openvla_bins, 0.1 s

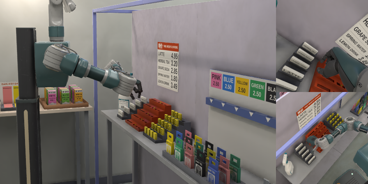R -11 26 2280, 18 96 21, 93 -24 28, 9, tips 15 30 125, 15 63 125, 6 44 74, -10 40 66, -21 39 59. Base. Camera 519, 0 -99 -16

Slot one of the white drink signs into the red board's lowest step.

124 132 141 128 128 128 24 128 128 128 128 128 128 128 128 128 128 128 128 128 128 128 128 128 128
